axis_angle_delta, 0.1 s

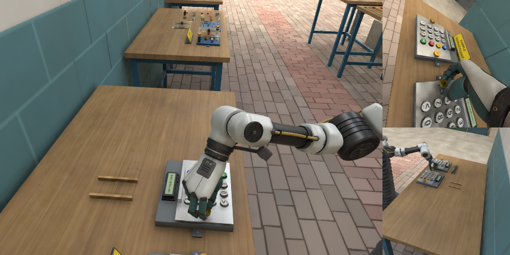R 612 -320 60, 0 0 -100, 86 51 0, 17, tips 16 30 124, 24 62 125, 6 61 125, -10 43 56, -22 42 51. Base. Camera 822 60 608, -33 -75 -58, -92 39 2

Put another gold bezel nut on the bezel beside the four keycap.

position: -0.1 0.0 -0.7; rotation: -0.64 0.56 0.52 0.1; gripper: 0.2; thumb: 0.1 1.1 -0.3; index: -0.1 -0.6 -0.2; middle: 0.1 -0.4 -0.1; ring: 0.0 0.0 0.0; little: 0.0 0.0 0.0
base: 0.0 0.0 0.0
